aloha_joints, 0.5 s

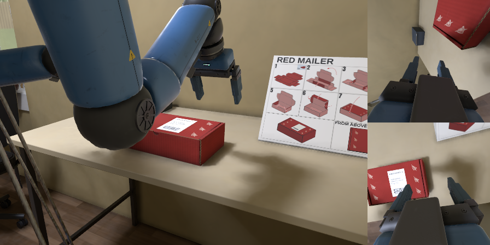R joints -24 9 115 -2 -96 3, 521 -25 184, 44 16 -88, 34 -94 0, 94. L joints -28 -36 134 -56 -72 -28, 358 267 172, 71 52 -48, -47 -17 -87, 50. Torso joints 706. Base. Camera 20 -483 325, 61 73 -30, 76 -64 0
[-0.492, -0.629, 2.332, -0.979, -1.255, -0.488, 0.53, -0.426, 0.151, 2.005, -0.037, -1.671, 0.060, 1.00, 0.706, 0.000, 0.000, 0.000]

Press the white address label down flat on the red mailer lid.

done
